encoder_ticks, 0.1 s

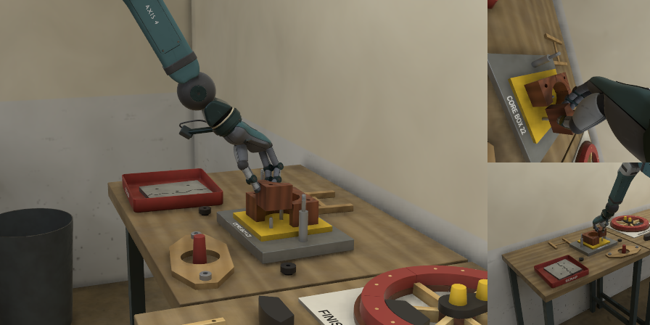R joints 28 61 90 -14 -37, 632 -315 974, 0 -41 -91, 100 1 -1, 18, tips 16 31 124, 24 64 125, 7 65 125. Torso joints 848. Base. Camera -231 -1350 1361, 60 76 -24, 79 -62 0
2368,2742,3070,1892,1627,18,16,31,124,24,64,125,7,65,125,848,0,0,2048

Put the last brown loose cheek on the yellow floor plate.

2368,2764,3062,1876,1627,4,19,64,108,21,46,118,5,46,116,848,0,0,2048
